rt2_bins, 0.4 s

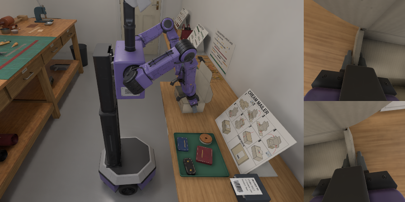R 490 -88 23, 36 0 -93, 3 -100 2, 19. L 485 143 23, 36 2 -93, 2 -100 -1, 19. Base. Camera 44 -1055 841, 11 79 -60, 99 -11 5

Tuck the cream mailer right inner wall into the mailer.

0 128 128 166 131 136 126 162 126 128 167 125 137 130 162 128 128 128
